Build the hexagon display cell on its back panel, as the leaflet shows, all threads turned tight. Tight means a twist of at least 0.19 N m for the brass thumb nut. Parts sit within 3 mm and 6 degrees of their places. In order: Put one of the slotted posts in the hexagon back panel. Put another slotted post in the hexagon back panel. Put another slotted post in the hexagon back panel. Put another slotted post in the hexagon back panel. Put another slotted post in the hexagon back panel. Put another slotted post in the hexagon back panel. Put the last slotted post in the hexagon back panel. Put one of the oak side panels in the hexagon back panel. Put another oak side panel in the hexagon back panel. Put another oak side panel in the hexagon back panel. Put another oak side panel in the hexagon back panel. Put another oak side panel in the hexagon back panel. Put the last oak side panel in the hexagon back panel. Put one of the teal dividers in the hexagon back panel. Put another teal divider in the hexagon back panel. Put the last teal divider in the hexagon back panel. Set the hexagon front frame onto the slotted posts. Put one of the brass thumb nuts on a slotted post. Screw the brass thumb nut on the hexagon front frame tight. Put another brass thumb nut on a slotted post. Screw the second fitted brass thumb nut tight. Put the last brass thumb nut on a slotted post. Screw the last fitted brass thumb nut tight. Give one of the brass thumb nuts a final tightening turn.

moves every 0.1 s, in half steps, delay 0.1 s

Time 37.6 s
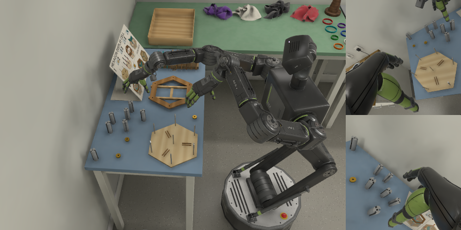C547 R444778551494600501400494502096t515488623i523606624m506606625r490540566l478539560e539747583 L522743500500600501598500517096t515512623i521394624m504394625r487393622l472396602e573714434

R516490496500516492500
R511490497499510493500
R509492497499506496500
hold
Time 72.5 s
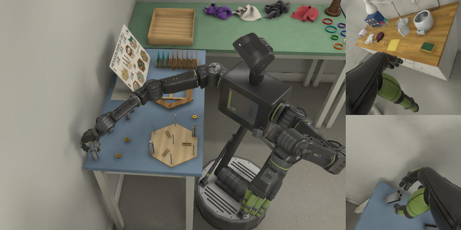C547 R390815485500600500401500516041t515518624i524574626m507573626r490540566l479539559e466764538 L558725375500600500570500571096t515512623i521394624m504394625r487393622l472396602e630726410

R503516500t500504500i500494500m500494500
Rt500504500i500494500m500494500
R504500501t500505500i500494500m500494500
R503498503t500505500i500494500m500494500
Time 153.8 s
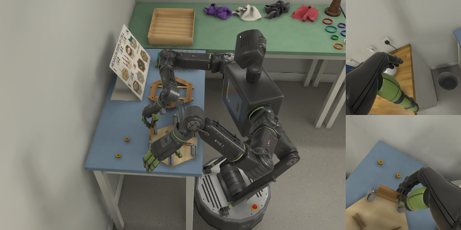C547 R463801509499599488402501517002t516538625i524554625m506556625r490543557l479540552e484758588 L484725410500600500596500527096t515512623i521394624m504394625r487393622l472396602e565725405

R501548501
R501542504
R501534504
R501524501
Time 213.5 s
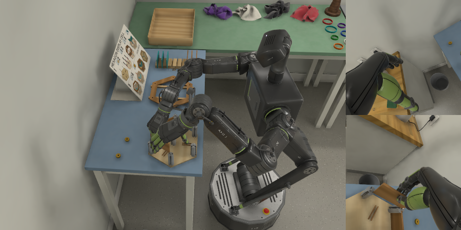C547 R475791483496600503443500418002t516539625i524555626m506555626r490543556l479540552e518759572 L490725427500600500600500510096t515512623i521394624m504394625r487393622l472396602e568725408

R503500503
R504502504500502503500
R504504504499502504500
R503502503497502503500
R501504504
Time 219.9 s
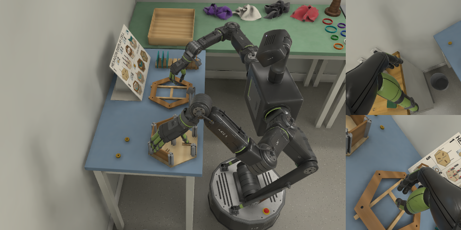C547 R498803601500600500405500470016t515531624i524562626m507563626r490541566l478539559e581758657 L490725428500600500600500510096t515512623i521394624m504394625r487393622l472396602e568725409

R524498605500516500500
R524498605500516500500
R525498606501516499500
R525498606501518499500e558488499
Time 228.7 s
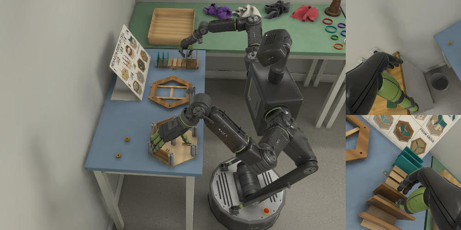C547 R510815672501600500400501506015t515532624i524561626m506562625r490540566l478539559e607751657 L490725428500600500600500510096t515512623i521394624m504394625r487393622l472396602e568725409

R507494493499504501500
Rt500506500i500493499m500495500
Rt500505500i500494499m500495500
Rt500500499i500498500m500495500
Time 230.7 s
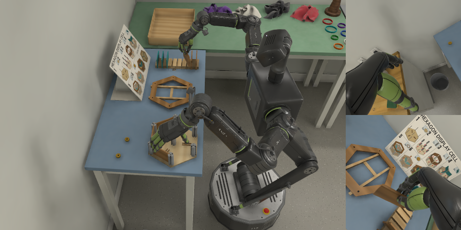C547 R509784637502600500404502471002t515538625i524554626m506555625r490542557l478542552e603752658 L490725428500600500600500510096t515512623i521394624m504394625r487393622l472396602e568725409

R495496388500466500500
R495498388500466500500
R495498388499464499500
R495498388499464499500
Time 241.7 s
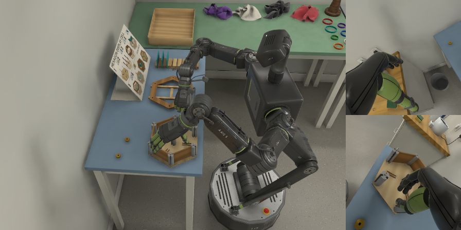C547 R507802537502600501478502403015t515532624i524562626m507562625r490540566l478540559e534766627 L490725428500600501600500510096t515512623i521394624m504394625r487393622l472396602e568725408

R514500609500532500500e586484578
R512500608501532501500
R512498608503532500500
R512498608501532499500
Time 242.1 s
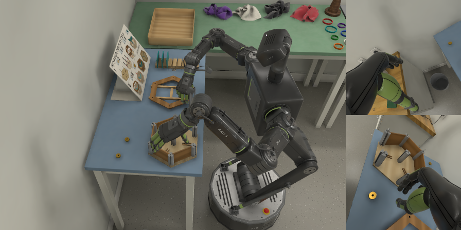C547 R509803560501600501454502411015t515532624i524562626m507562625r490540566l478540559e554763645 L490725428500600500600500510096t515512623i521394624m504394625r487393622l472396602e568725408

R512498608500532500500
R512498608500532500500
R512498608500532500500
R514498606501532501500
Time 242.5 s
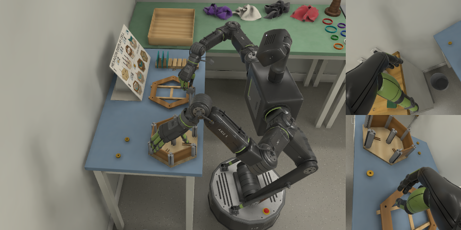C547 R512802587502600500431501428015t515532624i524562626m507562625r490540566l478540559e582757657 L490725428500600500600500510096t515512623i521394624m504394625r487393622l472396602e568725408

R514498606501532501500e590480510
R512498608500534500500e583484503
R511498606500534500500e578488500
R513498605500532500500
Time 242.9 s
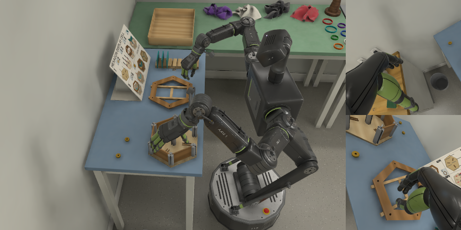C547 R514802608501600500417501445015t515532624i524562626m507562625r490540566l478540559e597754658 L490725428500600500600500510096t515512623i521394624m504394625r487393622l472396602e568725409

R514498606501532499500
R512498608503534500500
R512498608501534501500
R514498606500532500500
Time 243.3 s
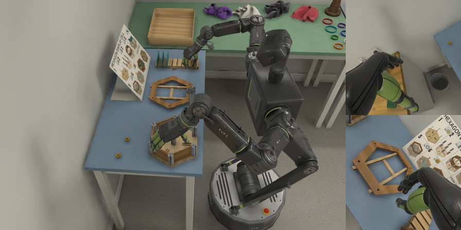C547 R516802631501600500406501467015t515532624i524562626m507562625r490540566l478540559e611751657 L490725428500600500600500510096t515512623i521394624m504394625r487393622l472396602e568725409

R514498606500532500500e527500493
R511498606501534501500
R511502603501532501500
R513504596500530500500
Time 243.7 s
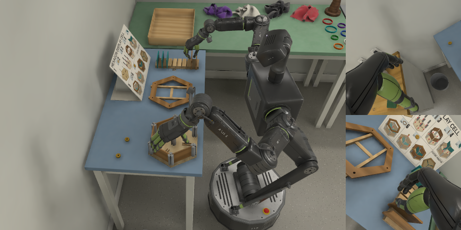C547 R519803655501600499400500492015t515532624i524562626m507562625r490540566l478540559e617750655 L490725428500600500600500510096t515512623i521394624m504394625r487393622l472396602e568725409

R510514577501524499500
R506524552503516500500
R502532525501508501500
R501534507
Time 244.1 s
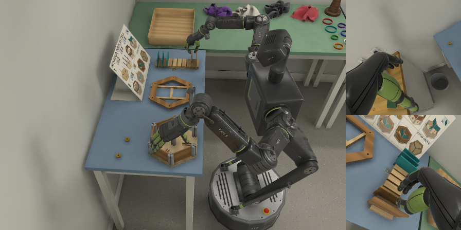C547 R520807670501600499400501507015t515532624i524562626m507562625r490540566l478540559e618750655 L490725428500600500600500510096t515512623i521394624m504394625r487393622l472396602e568725409

R501528499
R501522499
R501516499
R500512497
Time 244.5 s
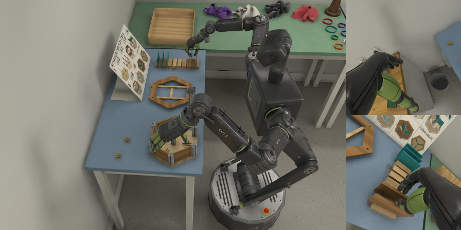C547 R520814671500600499400500508015t515532624i524562626m507562625r490540566l478540559e617750655 L490725428500600500600500510096t515512623i521394624m504394625r487393622l472396602e568725409

R500506497
hold
hold
hold
hold
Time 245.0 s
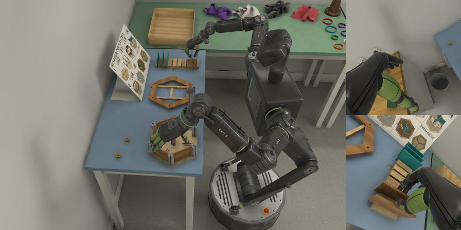C547 R520815670500600499400500507015t515532624i524562626m507562625r490540566l478540559e616750655 L490725428500600500600500510096t515512623i521394624m504394625r487393622l472396602e568725409

R503498497
R501498496
hold
R500496497
hold
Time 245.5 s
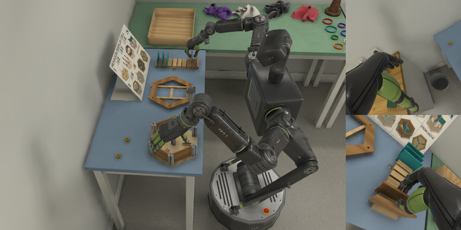C547 R520815670500600499400500508015t515532624i524562626m507562625r490540566l478540559e616750655 L490725428500600500600500510096t515512623i521394624m504394625r487393622l472396602e568725409

hold
R497496497500502500500t500505500i500495500m500496500
R494496497
Ri500494500m500495500
Rt500504500i500494500m500495500
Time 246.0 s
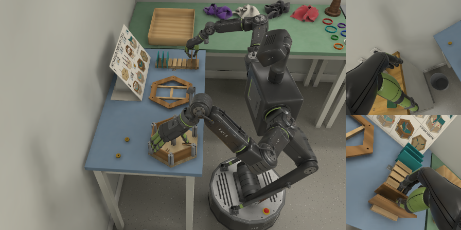C547 R519815670500600499400500508009t515535624i524558626m507560625r490540566l478540559e616750655 L490725428500600500600500510096t515512623i521394624m504394625r487393622l472396602e568725409

Rt500504500i500494500m500495500
Rt500499500i500498499m500495500
Rt500502499i499497499m500499500
R501496499t501508498i499496499m499499499r500500499
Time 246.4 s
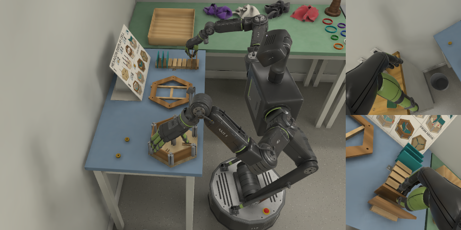C547 R519815670500600499400500508004t515535625i524554626m507554626r490540566l478540559e616750656 L490725428500600500600500510096t515512623i521394624m504394625r487393622l472396602e568725409

R501476499t501512496i499495498m499498498r500500497l501500497
R501454499t501511497i499494498e507504499
R500430494m500496498r500500497
R500412486500498500500i498493498r500500497l501501498
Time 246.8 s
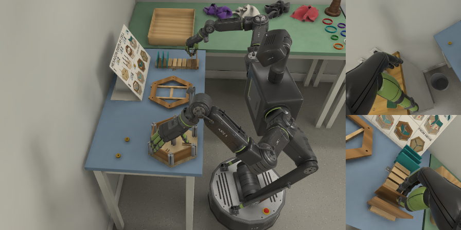C547 R519808670500600499400501508002t515538624i525554626m506555625r490540563l479540557e617750655 L490725428500600500600500510096t515512623i521394624m504394625r487393622l472396602e568725409

R499406467500494500500i498494498l501501498
R497410445500488500500r500500497l500500498
R493428421500484500500l500500498
R492450402500480500500r500501497l500500498
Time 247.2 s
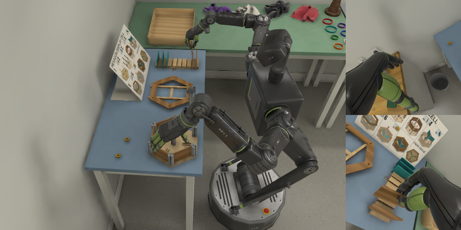C547 R519791663500600499400500504002t515537624i524553626m507555625r490540560l479540554e617749655 L490725428500600500600500510096t515512623i521394624m504394625r487393622l472396602e568725409

R490470392501478501500e483510505
R490486390501476501500l500501498e476512507
R489494388500476500500
R490498387500476500500r499501499
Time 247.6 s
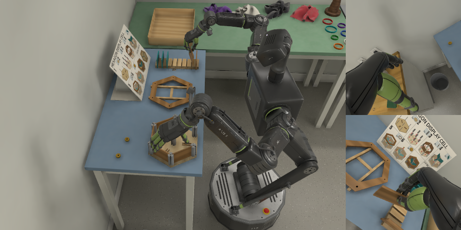C547 R516784641499600501401500487002t514537624i524553626m507555625r490541557l479541552e614750656 L490725428500600500600500510096t515512623i521394624m504394625r487393622l472396602e568725408

R490498387500476500500
R490498390500476500500
R490498390499476501500r500502499
R490498390500478503500
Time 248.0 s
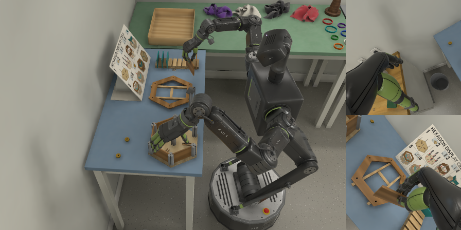C547 R514784617500600501405500470002t514537624i524553626m507555625r490542557l478541551e603751658 L490725428500600500600500510096t515512623i521394624m504394625r487393622l472396602e568725408

R492496388501478501500
R492498388500476500500
R492498388500476500500
R492498388500476500500
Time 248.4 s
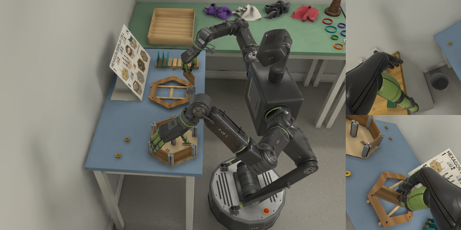C547 R512784592499600502411500454002t514537624i524553626m507555625r490543556l478541551e584756657 L490725428500600500600500510096t515512623i521394624m504394625r487393622l472396602e568725408

R492498388500476500500
R492498388501478501500e385512447
R492496388501478501500
R492496388500476503500
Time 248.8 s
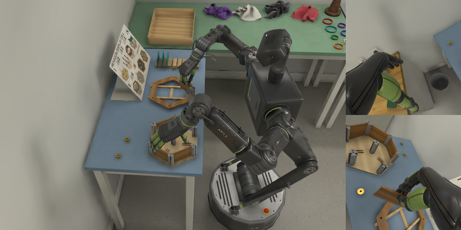C547 R510784568498600502421500439002t514537624i524553626m507555625r490543556l478541551e559761648 L490725428500600500600500510096t515512623i521394624m504394625r487393622l472396602e568725408

R492500391501476501500
R492500391501478501500
R493502398500480500500
R494504411499480501500
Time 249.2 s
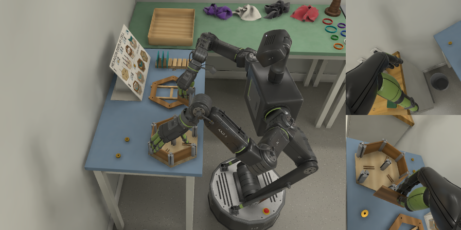C547 R507784544497600503433501426002t514537624i524553626m507555625r490543556l478541551e537762631 L490725428500600500600500510096t515512623i521394624m504394625r487393622l472396602e568725409

R495514435499484501500
R498524458499490501500
R500526480
R503522497
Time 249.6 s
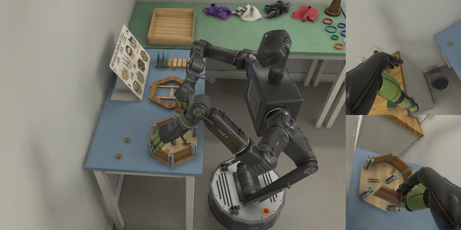C547 R506789527497600503442501418002t514537624i524553626m507555625r490543556l478541551e528765618 L490726427500600500600500510096t515512623i521394624m504394625r487393622l472396602e568725408

R503512503
R503504503500500500500
hold
hold
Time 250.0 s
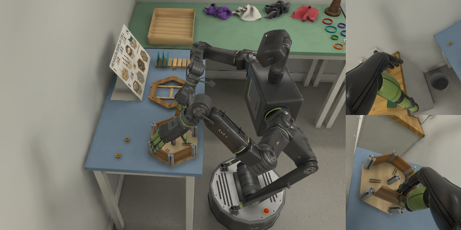C547 R506791527497600503442500418002t514537624i524553626m507555625r490543556l478541551e529766618 L490725428500600500600500510096t515512623i521394624m504394625r487393622l472396602e568725408

hold
hold
R501498504
R501498507
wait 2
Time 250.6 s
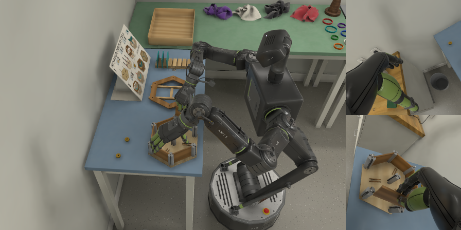C547 R506791528497600503442500418002t514537624i524553626m507555625r490543556l478541551e529766619 L490725428500600500600500510096t515512623i521394624m504394625r487393622l472396602e568725408

hold
Rt502510497i499496499m499495498l501500501
hold
Ri499495498
Rt502509497
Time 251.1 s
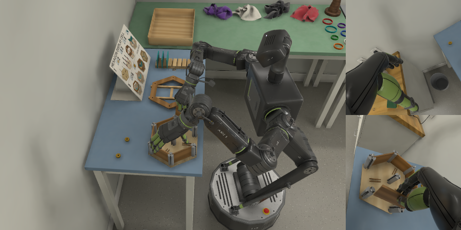C547 R506791528497600503442500418002t515538624i524554626m506555625r490543556l479541552e529766619 L490725428500600500600500510096t515512623i521394624m504394625r487393622l472396602e568725408

hold
hold
hold
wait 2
R501500501499502501500
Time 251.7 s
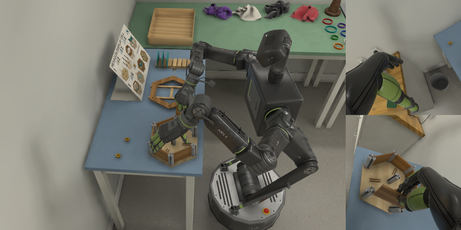C547 R506791528497600503442500418002t515537624i524554626m506555625r490543556l479541552e529766619 L490725428500600500600500510096t515512623i521394624m504394625r487393622l472396602e568725408

R501502501496506501500
R501504501494508503500
R501504501494506503500
R503504503497504500500
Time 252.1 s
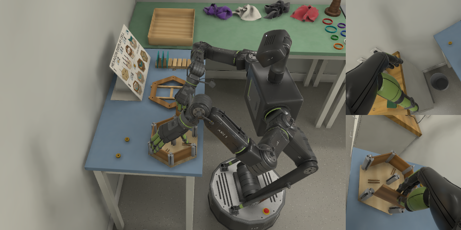C547 R506792528495600500439497421002t515537624i524554626m506555625r490543556l479541552e529767620 L490725428500600500600500510096t515512623i521394624m504394625r487393622l472396602e568725408

R503506503
R503506500
R504504499
R506504500
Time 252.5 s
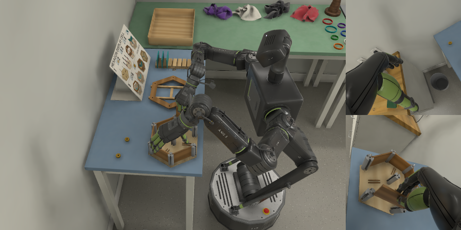C547 R506794527496600500438497422002t515537624i524554626m506555625r490543556l479541552e530769620 L490725428500600500600500510096t515512623i521394624m504394625r487393622l472396602e568725408

R506506500
R503506500
R501506501
hold
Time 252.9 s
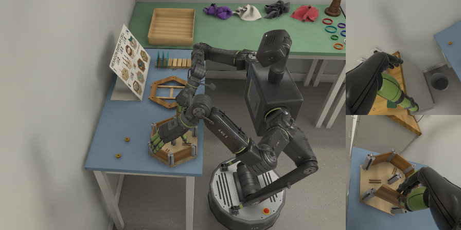C547 R507795527496600499438497422002t515537624i524554626m506555625r490543556l479541552e530769620 L490725428500600500600500510096t515512623i521394624m504394625r487393622l472396602e568725408

R503500503
hold
hold
hold
R496508504496500496500
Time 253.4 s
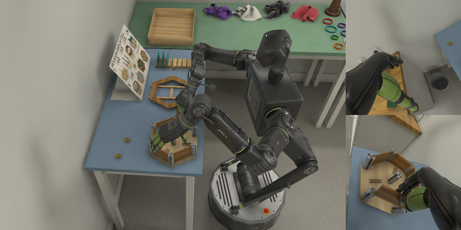C547 R507796527496600500438497422002t515537624i524554626m506555625r490543556l479541552e530770620 L490725428500600500600500510096t515512623i521394624m504394625r487393622l472396602e568725408

R491522508494498491500e511510514
R496534507494498494500
R500544503
R501548501
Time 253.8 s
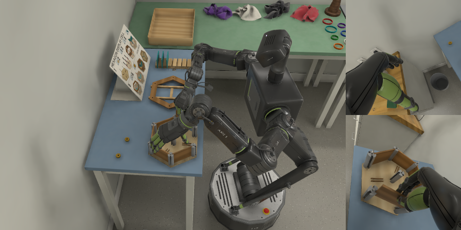C547 R506802528500600496439497421002t515537624i524554626m506555625r490543556l479541552e532772622 L490725428500600500600500510096t515512623i521394624m504394625r487393622l472396602e568725408

R501548501500500500500
R501540501
R501528501
R501518501
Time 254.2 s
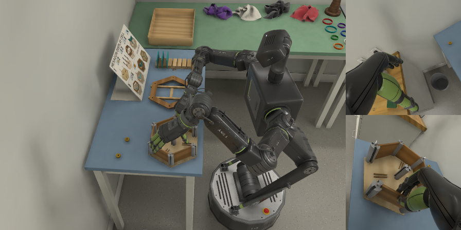C547 R505812528500600496439497421002t515537624i524554626m506555625r490543556l479541552e534778623 L490725428500600500600500510096t515512623i521394624m504394625r487393622l472396602e568725408

R501512501
hold
hold
Rt501507498i499496499m500497499l500499501
Rt500502499i500499499m500499499l500500501
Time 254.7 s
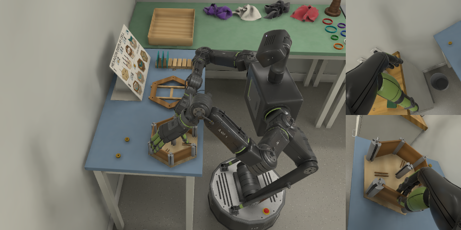C547 R505814528500600496439497421002t515537624i524554626m506555625r490543556l479541552e535779624 L490725428500600500600500510096t515512623i521394624m504394625r487393622l472396602e568725408

Rt500499500i500501500m500501500l500501500
Rt500497500i500503500m500503500l500501500
Rt500495500i500505500m500505500
Rt500494500i499508500m500506500r500498503l501498503
Rt500497500m500504500r500499503l500499502
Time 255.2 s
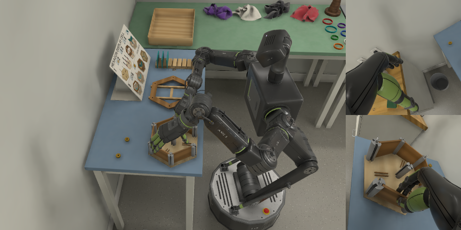C547 R505814528500600496439497421008t515534624i525557626m506558625r490543556l478542552e535779624 L490725428500600500600500510096t515512623i521394624m504394625r487393622l472396602e568725408

R504498501i499503500r500498506l501498505
R504494501r500499503
R501478501t500501500l501499504
R501458507500502500500r500500502l500500502
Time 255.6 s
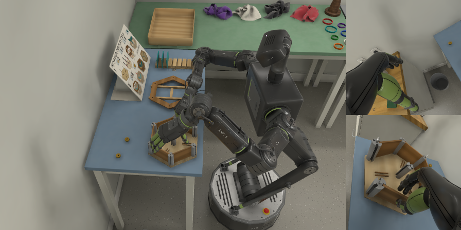C547 R506814528500600496439497421016t515531624i523562626m506562625r490541562l479539557e535779624 L490725428500600500600500510096t515512623i521394624m504394625r487393622l472396602e568725408

R508452531500506500500l500500502
R512456561500512500500r500500502
R516470588501516499500r500500502
R518482602501520499500e568470576
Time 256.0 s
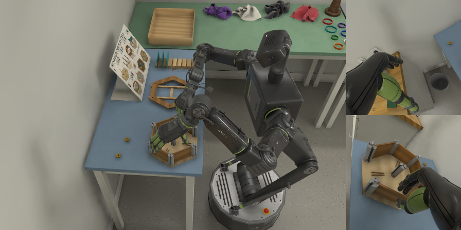C547 R506805534500600496435497424015t515532624i523562626m506562625r490541564l479539559e537774629 L490726427500600501600500510096t515512623i521394624m504394625r487393622l472396602e568725408

R520490609501522499500r500500502
R520494609501522499500r500499501
R518498608501520499500
R518500608501520499500
